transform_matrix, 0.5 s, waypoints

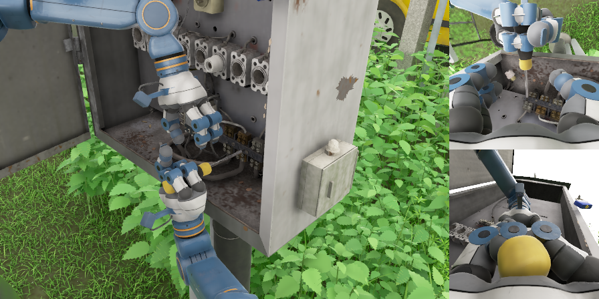R 468 -2 153, 4 31 95, -3 -95 31, 0, tips 0 -20 119, 16 -16 71, -16 -15 78. L 522 10 179, 0 -36 -93, 0 93 -36, 66, tips 0 45 116, 16 -44 117, -15 -43 117. Camera 85 -517 543, 61 61 -50, 71 -70 1
right matrix: -0.999 -0.028 0.037 0.468 0.038 -0.951 0.305 -0.002 0.027 0.307 0.951 0.153; gripper: 0.000; thumb: 0.000 -0.020 0.119; index: 0.016 -0.016 0.071; middle: -0.016 -0.015 0.078
left matrix: -1.000 -0.003 0.000 0.522 -0.003 0.935 -0.355 0.010 0.001 -0.355 -0.935 0.179; gripper: 0.066; thumb: 0.000 0.045 0.116; index: 0.016 -0.044 0.117; middle: -0.015 -0.043 0.117

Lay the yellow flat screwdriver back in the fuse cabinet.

right matrix: -0.999 -0.028 0.036 0.468 0.038 -0.951 0.307 -0.001 0.025 0.308 0.951 0.153; gripper: 0.012; index: 0.014 0.022 0.028; middle: -0.015 0.025 0.028
left matrix: -1.000 0.000 0.001 0.523 0.000 0.934 -0.356 -0.004 -0.001 -0.356 -0.934 0.134; gripper: 0.056; thumb: 0.000 0.039 0.116; index: 0.015 -0.039 0.117; middle: -0.015 -0.038 0.117
